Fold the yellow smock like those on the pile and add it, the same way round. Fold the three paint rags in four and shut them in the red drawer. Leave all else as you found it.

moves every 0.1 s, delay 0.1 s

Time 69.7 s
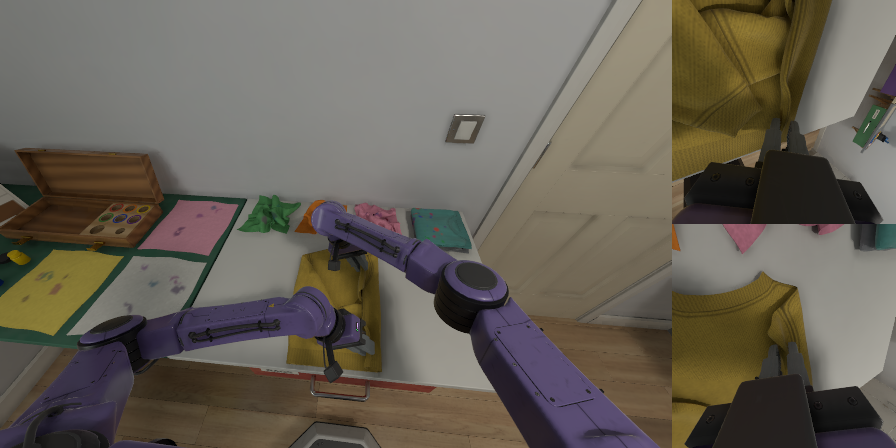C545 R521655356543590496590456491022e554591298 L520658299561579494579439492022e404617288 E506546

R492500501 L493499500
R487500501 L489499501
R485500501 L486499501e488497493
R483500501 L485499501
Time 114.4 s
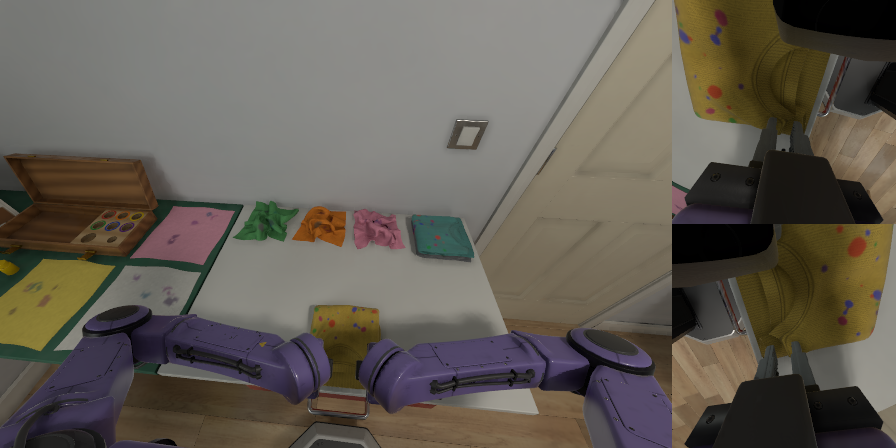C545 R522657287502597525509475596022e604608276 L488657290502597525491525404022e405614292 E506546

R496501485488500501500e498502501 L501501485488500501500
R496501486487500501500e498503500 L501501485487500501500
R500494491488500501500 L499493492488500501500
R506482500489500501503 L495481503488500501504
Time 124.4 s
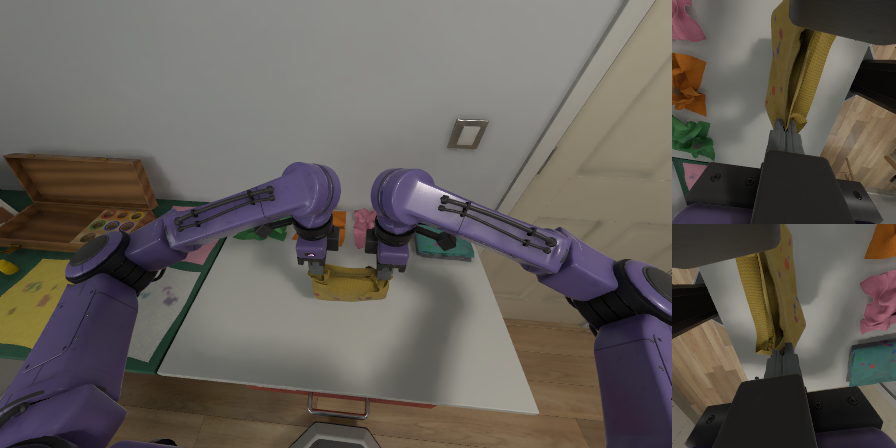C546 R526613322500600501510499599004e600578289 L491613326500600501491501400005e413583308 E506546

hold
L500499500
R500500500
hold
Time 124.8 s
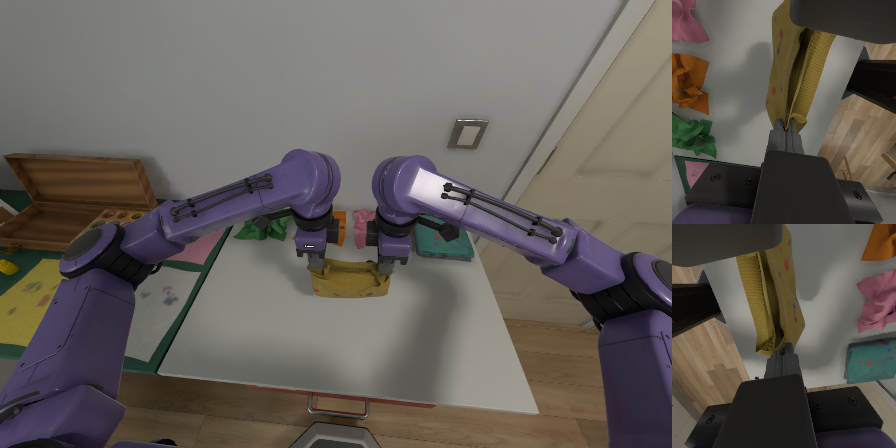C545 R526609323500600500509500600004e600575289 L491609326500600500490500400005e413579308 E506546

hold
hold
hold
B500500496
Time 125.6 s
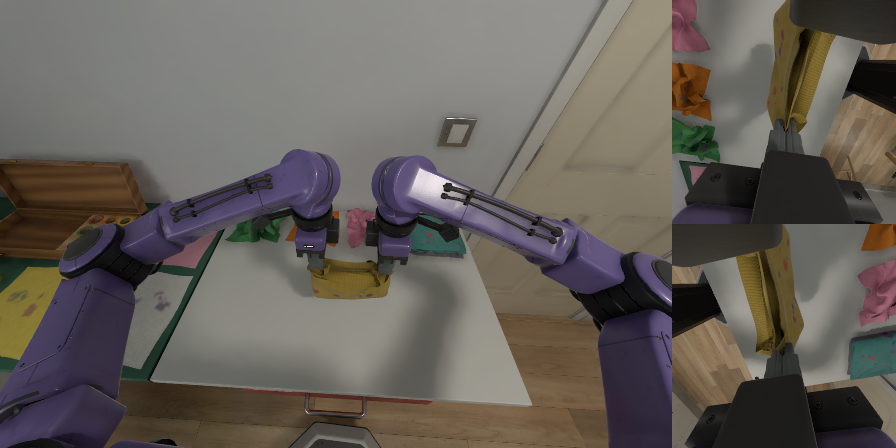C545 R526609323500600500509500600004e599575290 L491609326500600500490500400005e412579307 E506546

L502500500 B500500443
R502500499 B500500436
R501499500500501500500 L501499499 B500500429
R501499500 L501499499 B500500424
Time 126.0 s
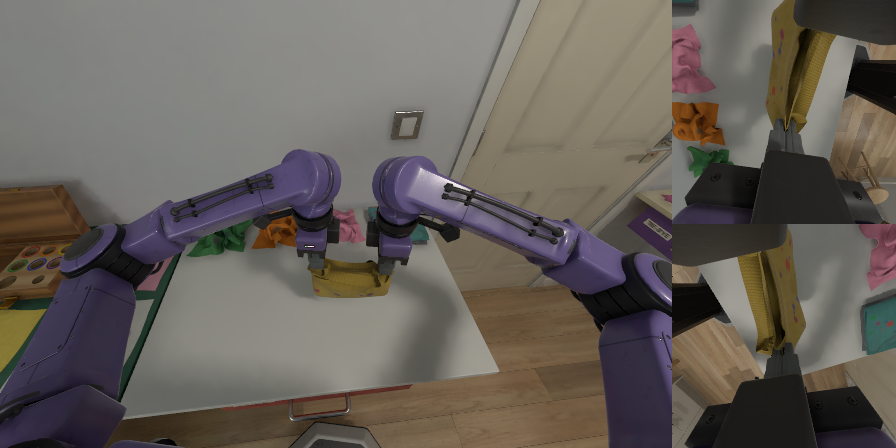C546 R526609323500600500509500600004e599575291 L491609326500600500491500400005e411579306 E506546

B500500420
R501500499 B500500419
B500500419
B500500420
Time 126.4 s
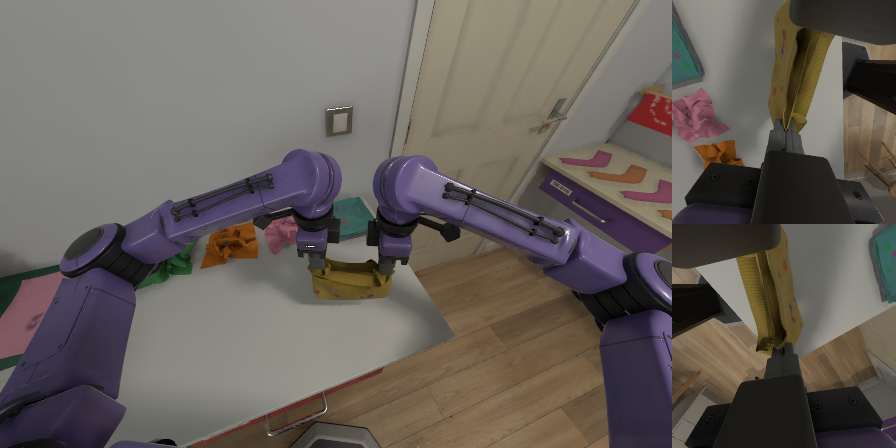C546 R526609323500600500510500599004e598575292 L491609326500600500491500400004e411579306 E506546

B500500422
B500500427
B500500434
B500500442
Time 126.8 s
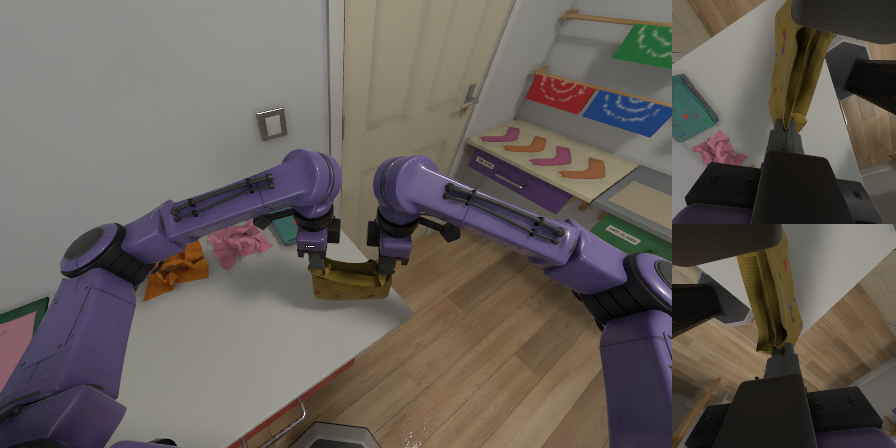C545 R526609323500600500510500599004e600575289 L491609326500600500491500400004e413579308 E506546

B500500451
B500500461
R499500500 L499500500 B500500472
B500500483
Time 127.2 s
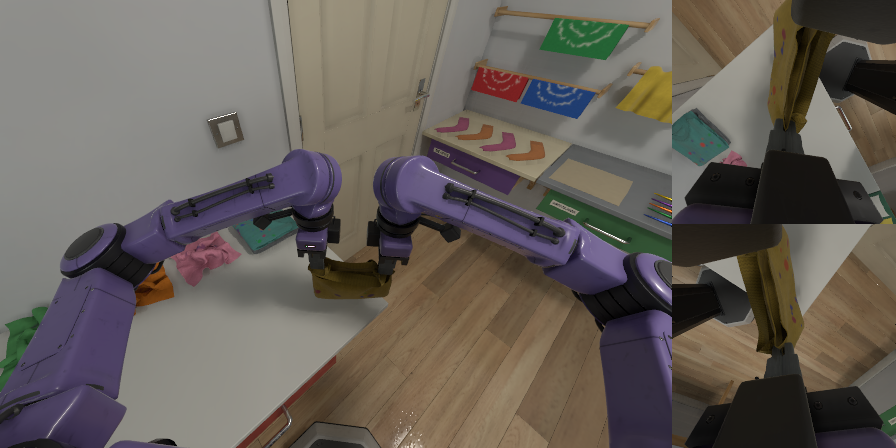C545 R526609323500600500510500599004e599575290 L491609326500600500491500400004e412579308 E506546

R498500500 L498500500 B502500493
B510500499
B525500501
B540500500
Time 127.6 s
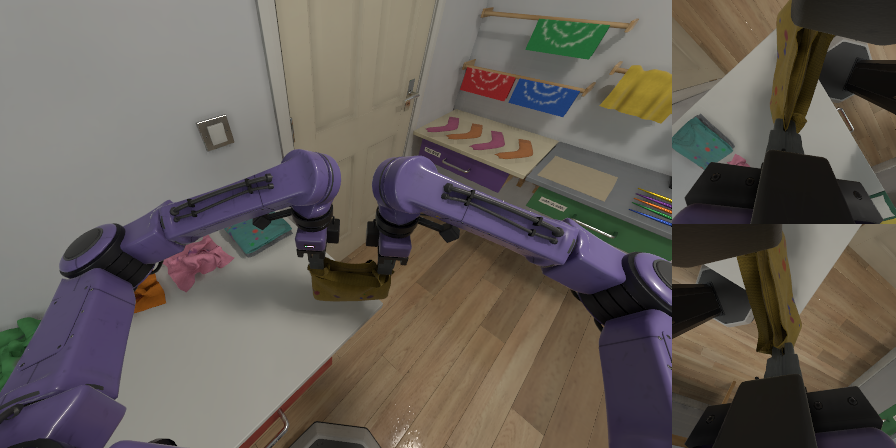C545 R526609323500600501510499599004e600575289 L491609327500600500491501400004e413579309 E506546

R501502506 B551500500
B557500500
B558500500
R499499499500500500500 B553500500
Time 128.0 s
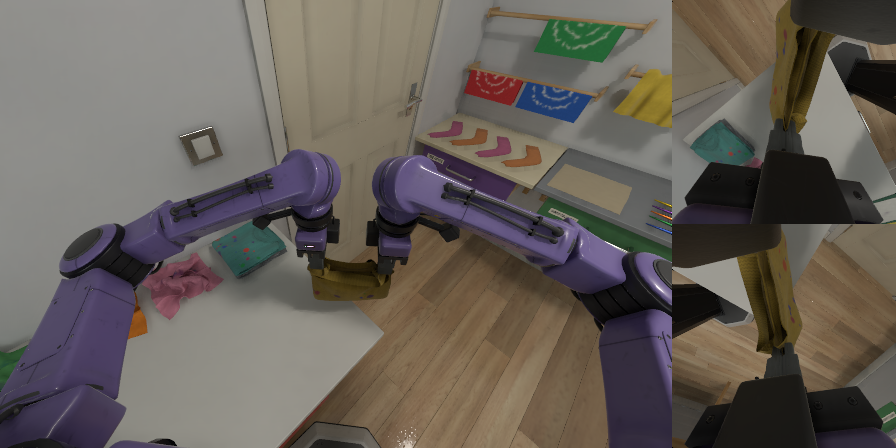C546 R526609323500600500510500599004e600574285 L491609326500600500491500400004e412579305 E506546

B543500500
B530500499
B514500500
B503500506
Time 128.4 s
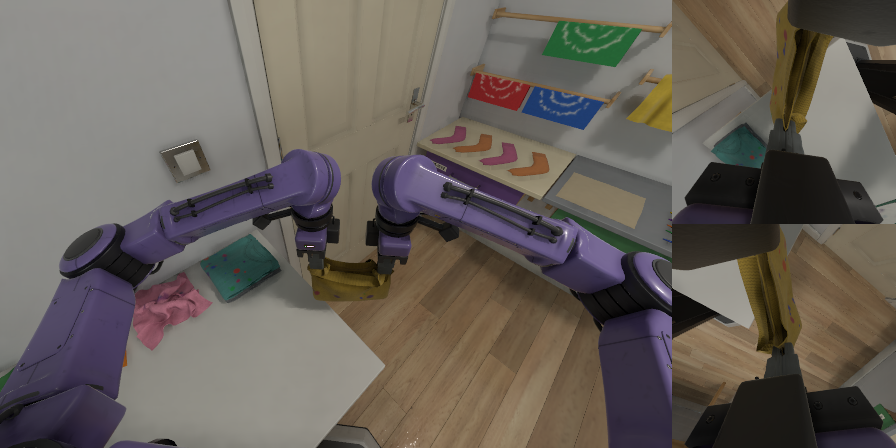C546 R526609323500600499510501600004e600574287 L491609326500600499491499400004e413579306 E506546

B499500517
B500500531
L498501501 B500500545
L497501503 B500500556
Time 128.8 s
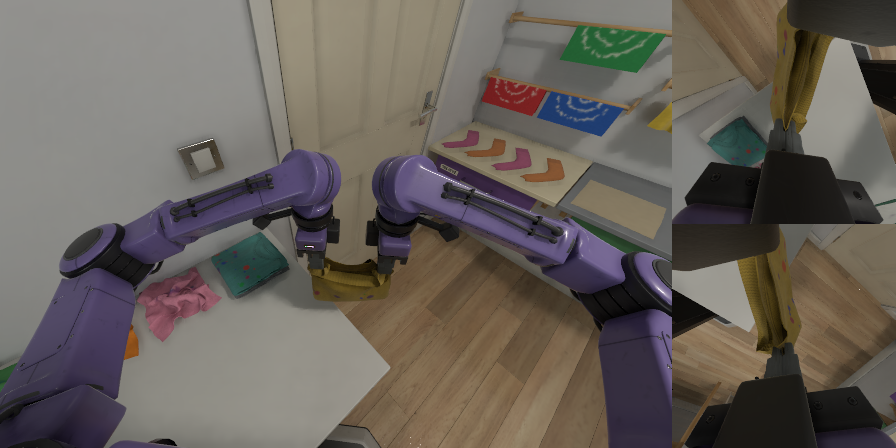C545 R526609323500600500510500600004e601575288 L491609327500600500491500400004e414579311 E506546

R498500501 B500500565
B500500572
L499499498 B500500577
R499500499500499500500 B500500578
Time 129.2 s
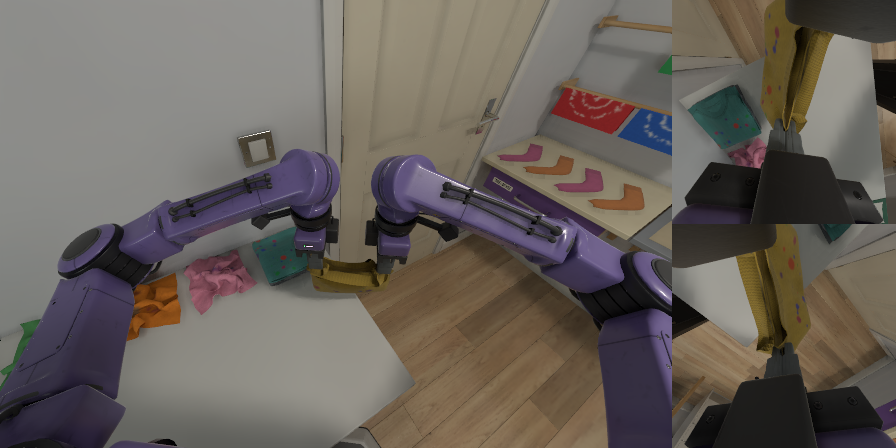C545 R526609323500600500510500599004e602575287 L491609326500600500490500400004e415579311 E506546

B500500577
R500500500 B500500574
B500500568
B500500559
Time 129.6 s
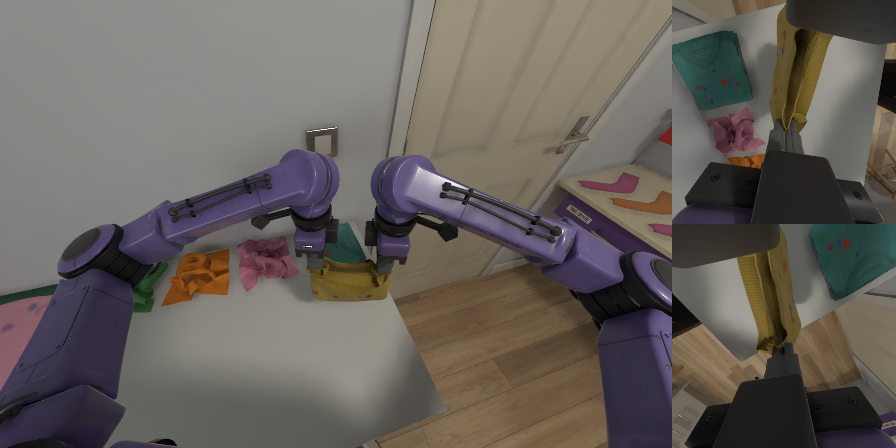C546 R526609323500600500509500600004e602575287 L491609326500600500490500400004e415579310 E506546

B500500548
R502500500 B500500537
L502500500 B500500524
R502500499
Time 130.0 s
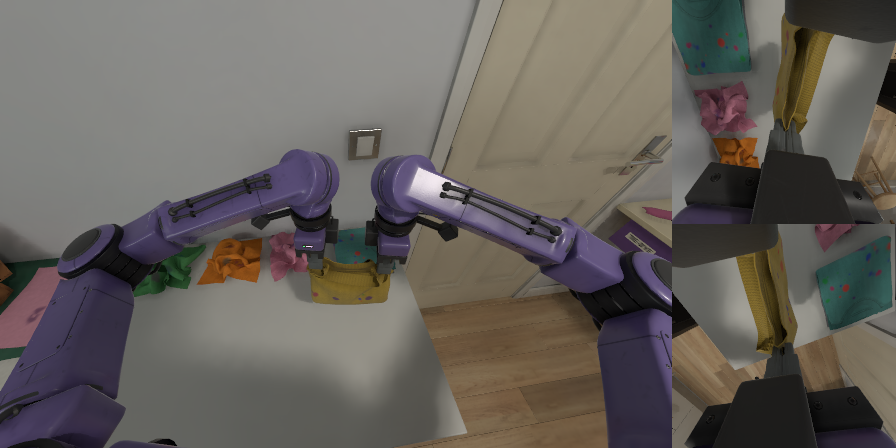C545 R526609323500600500509500600004e601575288 L491609326500600500490500400004e414579309 E506546

R502500499
hold
hold
L500500500
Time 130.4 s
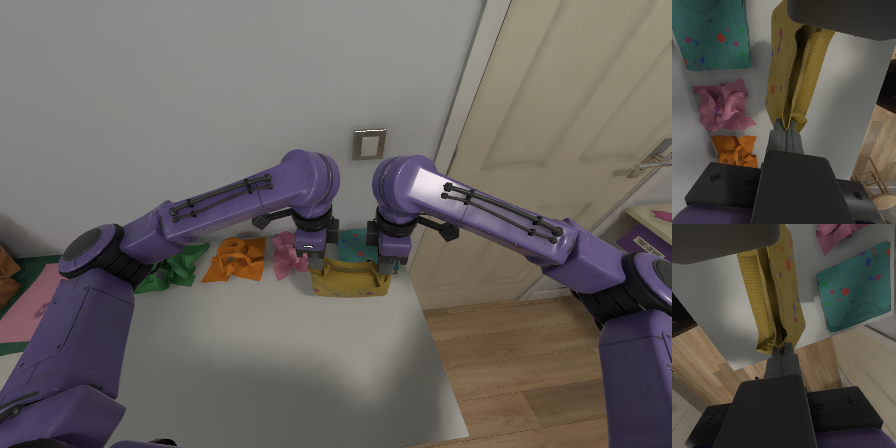C545 R526609323500600500509500600004e600575289 L491609326500600500490500400004e413579308 E506546

hold
hold
hold
hold
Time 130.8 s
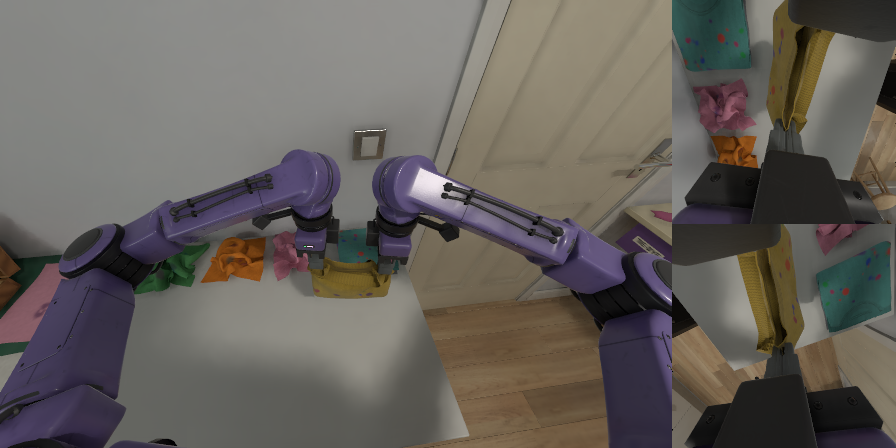C545 R526609323500600500509500600004e600575289 L491609326500600500490500400004e413579308 E506546

hold
hold
hold
hold
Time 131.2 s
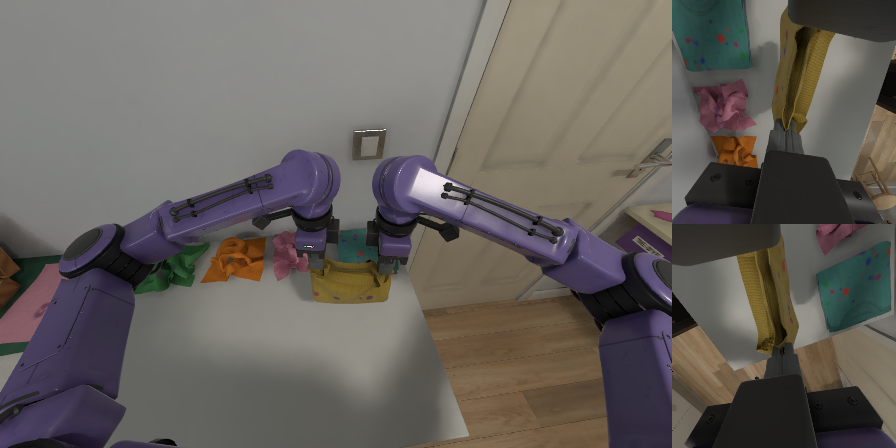C545 R526609323500600500509500600004e600575289 L491609326500600500490500400004e413579308 E506546

hold
hold
hold
hold
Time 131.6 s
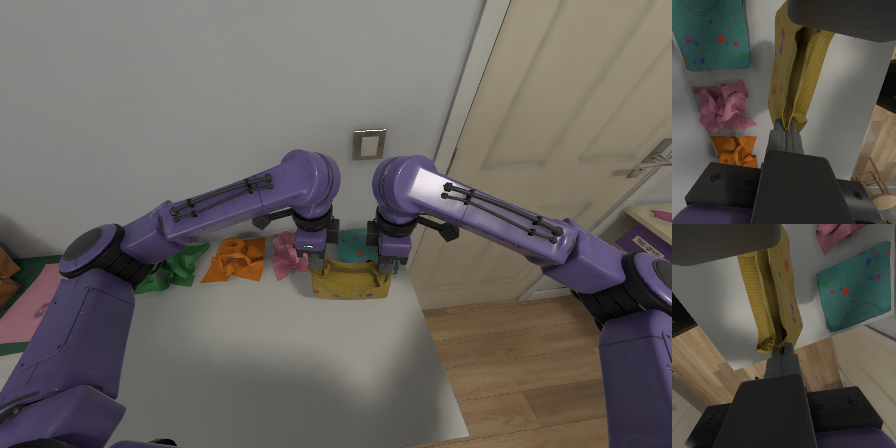C545 R526609323500600500509500600004e600575289 L491609326500600500490500400004e413579308 E506546

hold
hold
hold
hold
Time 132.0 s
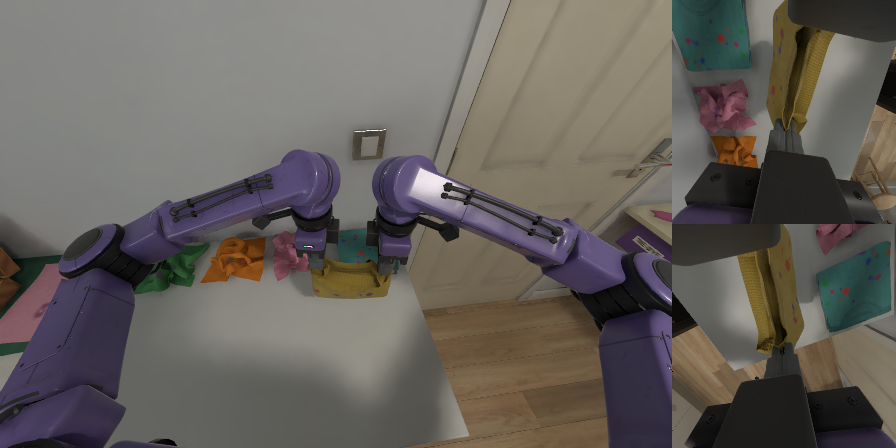C545 R526609323500600500509500600004e600575289 L491609326500600500490500400004e413579308 E506546

hold
hold
hold
hold
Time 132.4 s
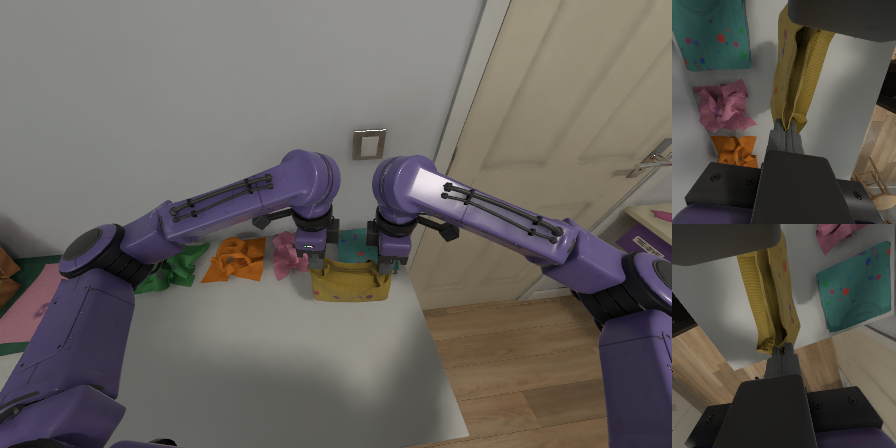C545 R526609323500600500509500600004e600575289 L491609326500600500490500400004e413579308 E506546

hold
hold
hold
hold
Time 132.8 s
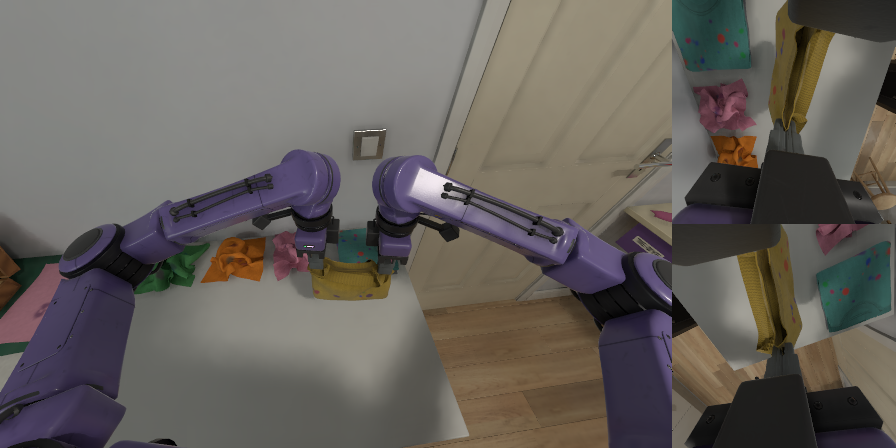C545 R526609323500600500509500600004e600575289 L491609326500600500490500400004e413579308 E506546

hold
R500500502501497500500 L500500499501497500500
R500500505503495500500 L500500498502494500500
R500500508504492500500 L499500498503492500500
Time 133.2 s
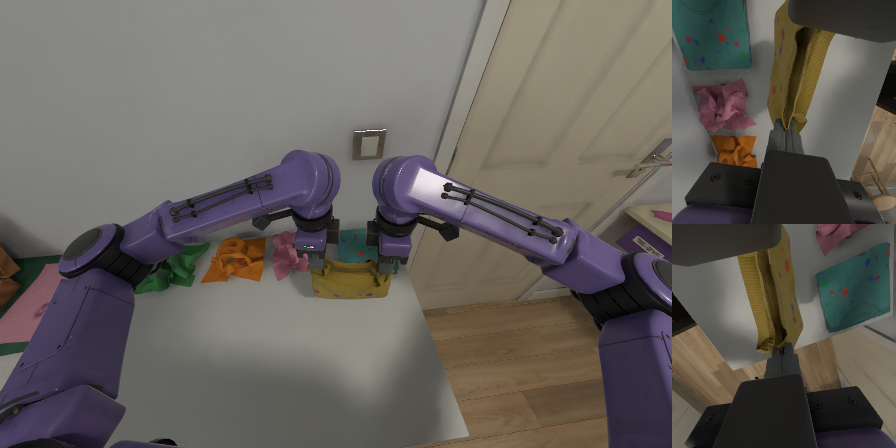C545 R526609323500600500509500600004e600575289 L491609326500600500491500400004e413579308 E506546

R500499509504491500500 L499499498504491501500
R499499511504490500500 L499499499504490501500
R499500512505489500500 L500499499504489500500
R499500513505488500500 L500500499505488500500
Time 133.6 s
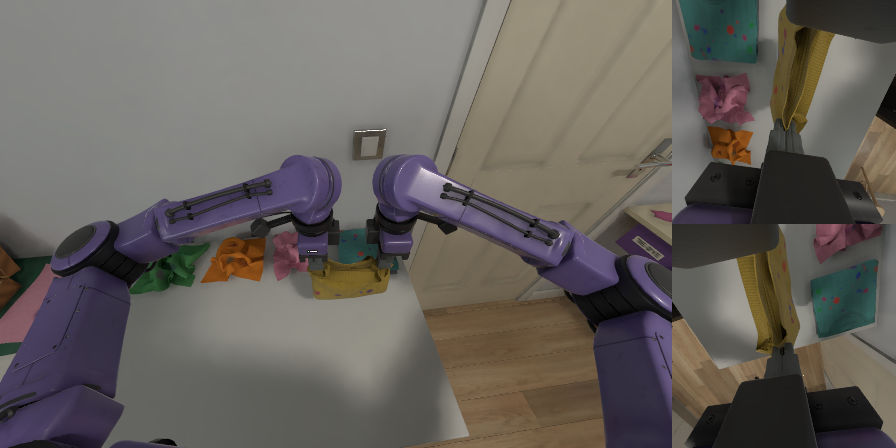C545 R526609327499600505496495600004e600577290 L491609326499600505504505400004e412577308 E506546

R499500514506487500500e495513502 L500500500505487499500e499498499
R498499516506487500500e494515502 L501500500505487499500
R498500517506487499500e492514503 L501499501505487499500
R497500519506486499500e491514503 L501499501506486499500
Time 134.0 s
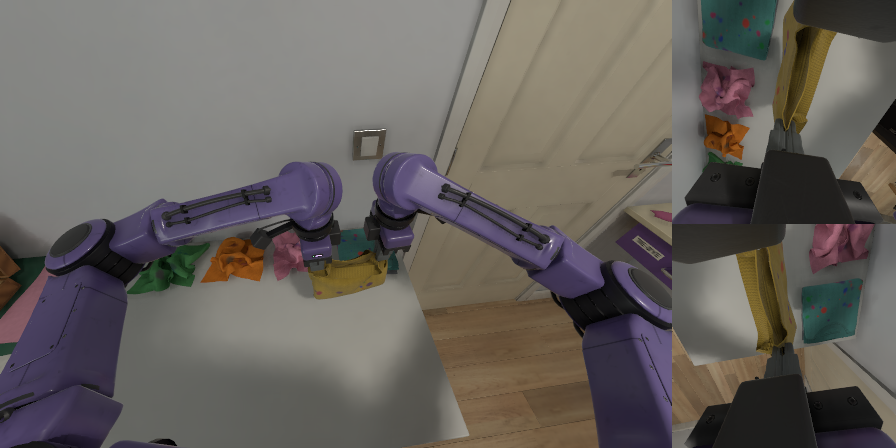C545 R526609333498599512480488597004e598581290 L491609326499599511520511403004e411576308 E506546

R496500519507485499500 L501500501506485499500
R496499520508484499500 L502499502507484498500
R495499521508484498500 L503499503507484498500
R495499522508484498500 L504499504507484497500
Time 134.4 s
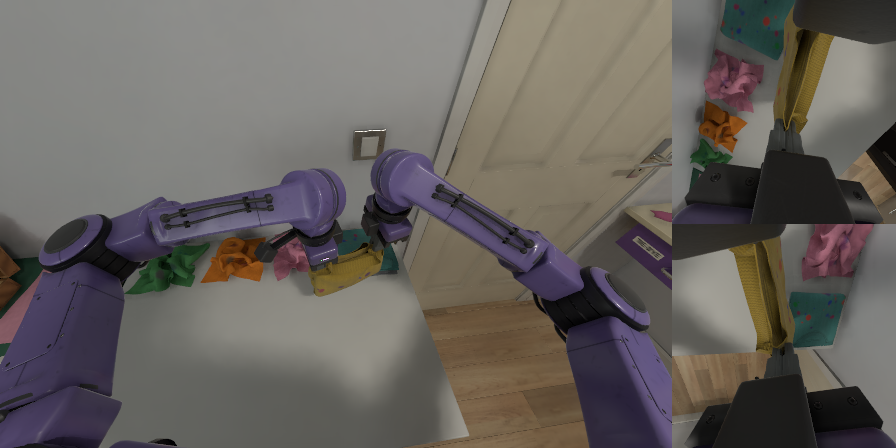C545 R524609340496598520462480590004e595586291 L492609326498598519538519409004e411573308 E506546

R494500523508484498500e491507503 L504500505507484497500e503497502
R493500523508483498500 L504500505507484496500e503497501
R492499524508483498500 L504499506507483496500e503495501
R492499524508482497500 L505498507508483496500e506494502
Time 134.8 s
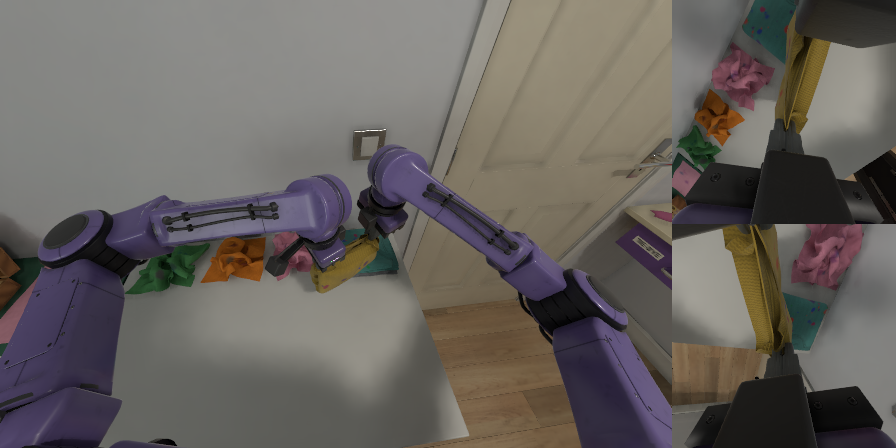C545 R522609348494596527443474578004e591589292 L493609328497596527557524421004e412572308 E506546

R491499524509483497500 L505499508508483496500
R491499524509483497500 L506499509508483495500
R490500523509483497500 L507500509508483494500
R490499523508482496500 L507499510508484494500
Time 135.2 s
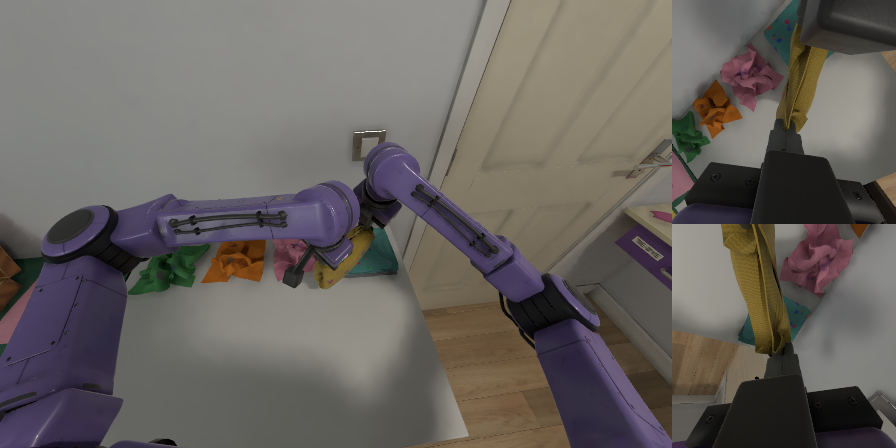C545 R519609357491593535427470561004e586594293 L495609331495593536574527438004e414570309 E506546

R490499523508483496500e491499504 L507499510508484494500e507498502
R489499523508483496500 L507499511508485493500
R489499522509484496500 L508499512508485493500
R489499521508484495500 L508499513508485493500
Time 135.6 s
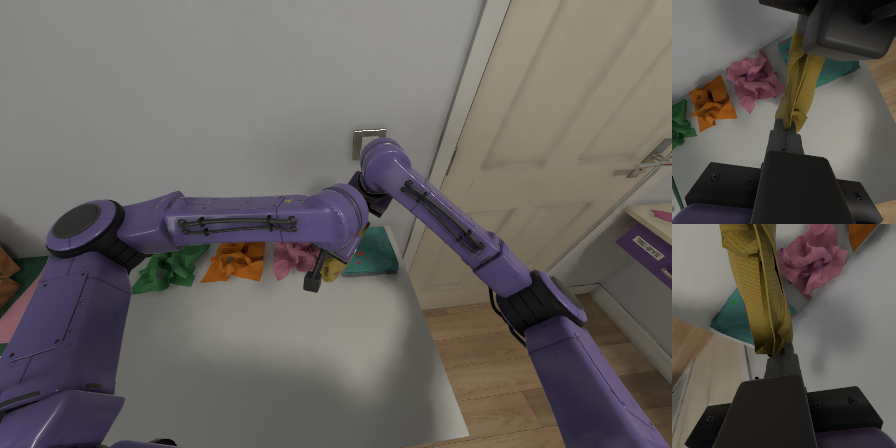C545 R516609365488591541415470544004e582594295 L498609335495590543585526455004e417568310 E506546

R489498521508484495500 L507499513507485493500
R489498520508485495500 L508499512507486493500
R489499519508485495500e489500502 L507499513507487493500e508501502
R490499518507486495500e489500502 L507499513507488493500e508503503
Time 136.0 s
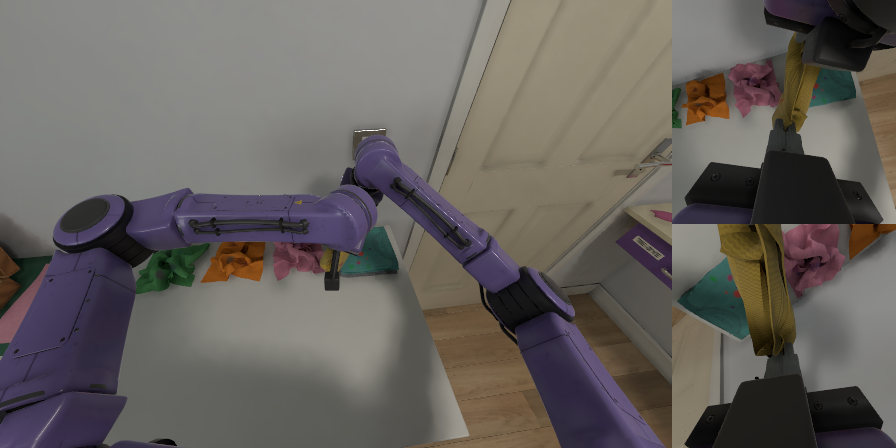C545 R511608374485587547406473520004e578593296 L501608340494586550595521476004e420566310 E506546

R490499517506487495500e489499502 L507499513507488493500
R490499516506488495500e490498502 L507499513507489493500
R490499514506488496500 L507500513506489493500
R491499514506489496500 L506499512506490493500
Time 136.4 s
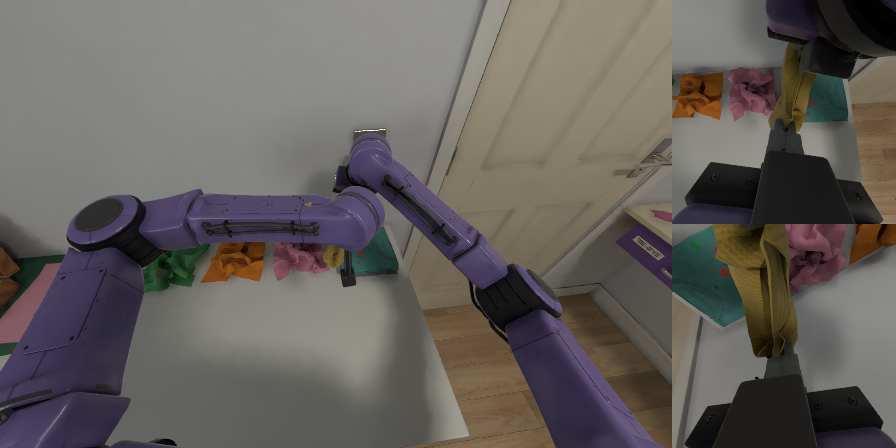C545 R508608380483585550402478503004e573592297 L503608345493582557599514492004e423567311 E506546

R492499513506490496500 L506499512506491494500
R493499512505491495500 L505499511505492494500
R493499510504491496500 L505500510505492494500
R493499509504492496500 L504499510504493494500
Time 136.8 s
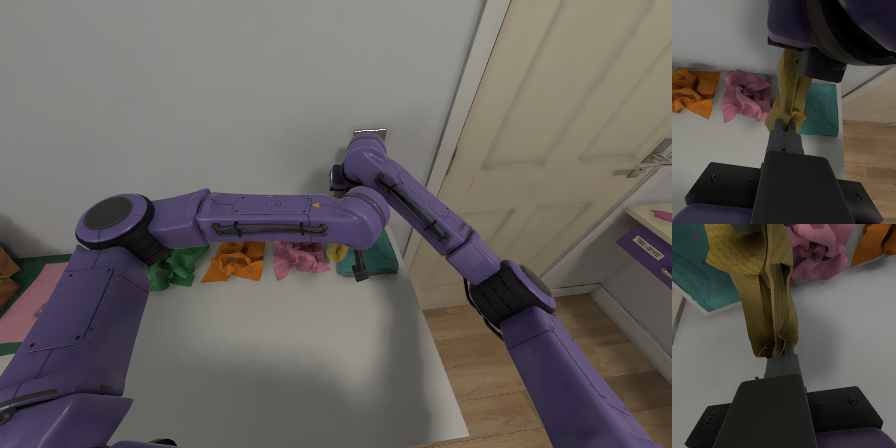C545 R505608384481583553402483490004e570591298 L505608349493579561600507503004e426567312 E506546

R494501508504493497500 L504500509504494495500
R497506506503495498500 L503505506e502506501
R499512503 L502512502e503509501
R501517501 L502517500e501510501
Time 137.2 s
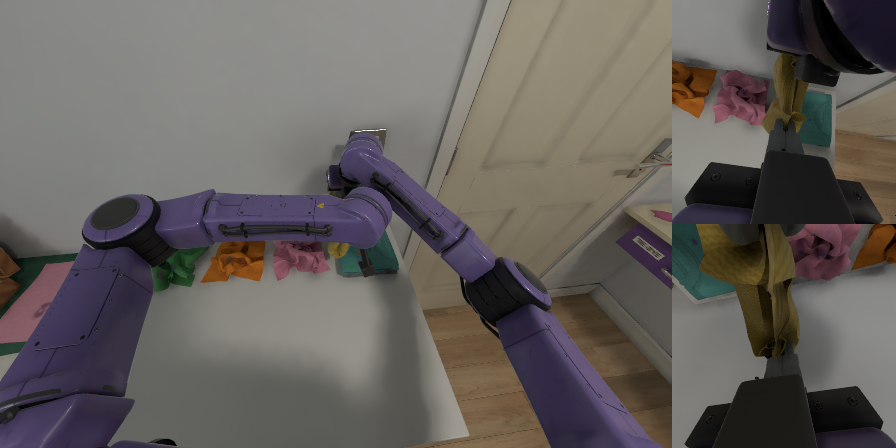C545 R503609388479581555403488480004e568589298 L507609353493577564599500511004e427567312 E506546

R502518500 L502518500e501509501
R505518500500499501500e505511496 L505518500e506510502
R510518500500498502500e509514495 L509518500e510511502
R516517502500498504500 L516517501e516511503
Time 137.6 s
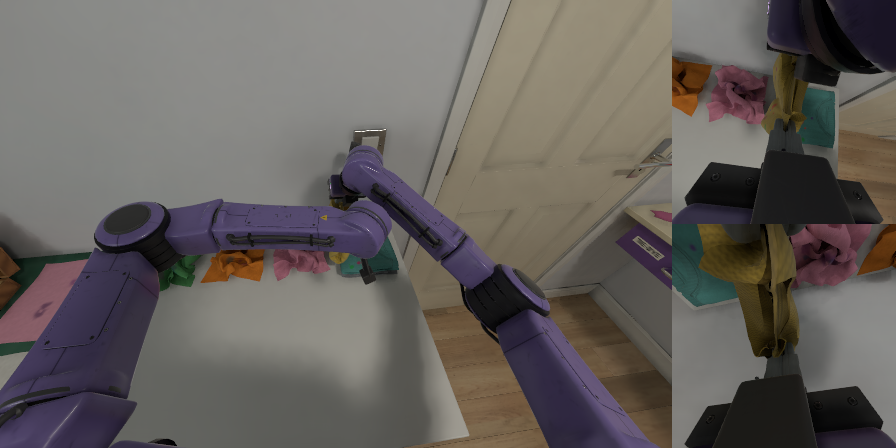C545 R504616388478581555403488480004e569593297 L508616353493577564599500511004e428571313 E506546

R521517503500497504500 L521517502
R523517503499497504500 L523517502
R522517502499497504500 L522517502
R521516502500498504500 L521516502
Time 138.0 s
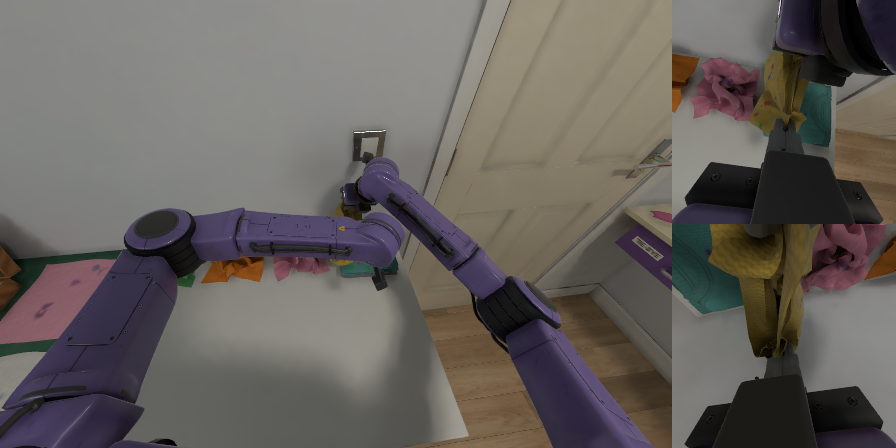C545 R511623388473580553404483477004e575598295 L515623354492577563599501511004e435575313 E506546

R521516503500498503500e519505494 L521516502e521511500
R520516503500497503500e518503495 L520515502e521511499
R520514503499497503500e515503495 L520514502e520510498
R518513502499498503500e512506494 L518512502e519508498
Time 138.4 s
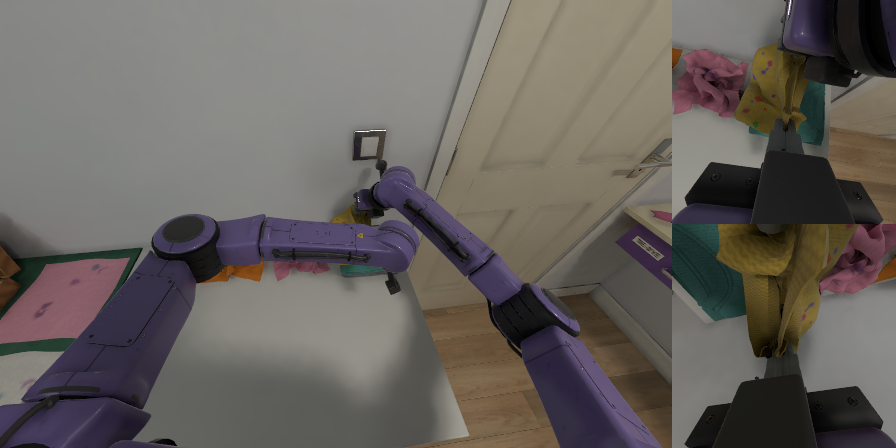C545 R519629389468579552406479474004e582600292 L523629355492577563599501511004e443578313 E506546

R517512502500498503500e509508494 L517512502
R515511502500498503500 L515511501
R513509501 L513508501
R508505501 L508505500
